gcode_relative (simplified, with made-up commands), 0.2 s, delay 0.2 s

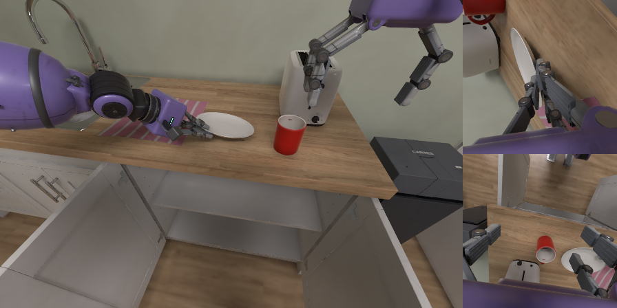R 515 -136 1146, 0 0 -100, 0 100 0, 128. L 639 177 970, 60 -47 -65, -51 40 -76, 3. Camera 207 14 1282, 72 12 -68, 17 -99 0

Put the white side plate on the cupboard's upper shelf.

T2 G91 G1 X-1.0 Y0.7 Z2.5 A0.0 B0.0 C0.0 S0.0
